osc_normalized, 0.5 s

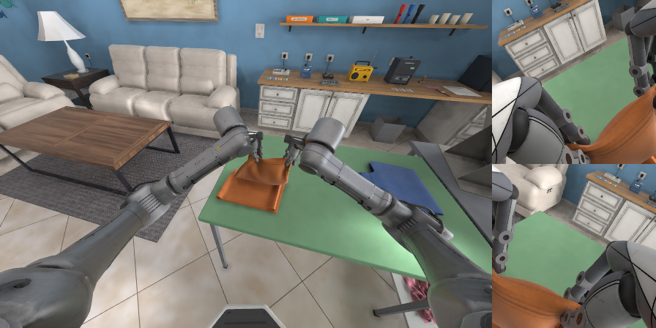R 612 -172 201, 4 22 -97, 98 -17 0, 0, tips 17 42 134, 26 57 136, 6 57 136, -11 52 131. L 641 -58 202, -8 -21 -97, -93 37 0, 3, tips 16 -34 135, 26 -54 136, 7 -55 136, -11 -52 131. Base. Camera 139 -3 636, 73 -1 -69, -2 -100 0

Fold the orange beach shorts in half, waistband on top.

[-0.154, 0.052, -0.099, -0.009, -0.056, 0.001, 1.00, 0.000, 0.000, 0.000, 0.000, 0.000, 0.000, 0.000, 0.000, 0.000, 0.000, 0.000, 0.000, -0.150, 0.038, -0.107, -0.026, -0.053, 0.000, 1.00, 0.000, 0.000, 0.000, 0.000, 0.000, 0.000, 0.000, 0.000, 0.000, 0.000, 0.000, 0.000, 0.000, 0.000, 0.000]
